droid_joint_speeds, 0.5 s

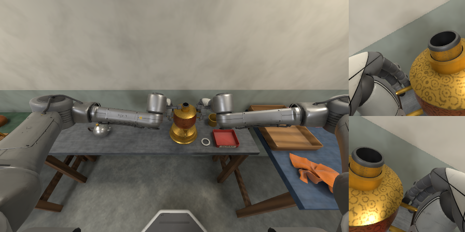R joints 67 60 -88 121 26 -60 101, 640 -146 176, 8 17 -98, 100 0 8, 45, tips 13 19 134, 25 82 136, 6 79 135, -11 76 131. L joints 68 42 -84 116 28 -73 103, 638 21 176, 7 -16 -98, -100 -1 -7, 45, tips 14 -21 134, 25 -84 135, 6 -80 135, -12 -78 131. Torso joints 705. Base. Head 0 46. Camera 137 -1 685, 69 0 -72, 0 -100 0

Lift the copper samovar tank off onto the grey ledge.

[0.15, 0.07, -0.02, 0.09, 0.13, -0.03, 0.00, 0.73, 0.001, 0.012, -0.003, -0.001, -0.011, -0.003, 0.000, -0.008, -0.001, 0.000, -0.004, 0.000, 0.11, 0.05, 0.04, 0.09, 0.13, -0.06, 0.00, 0.72, 0.001, -0.010, -0.002, -0.001, 0.007, -0.002, 0.000, 0.005, -0.002, 0.000, 0.004, 0.000, 0.000, 0.000, 0.000, 0.000, 0.00, 0.00]
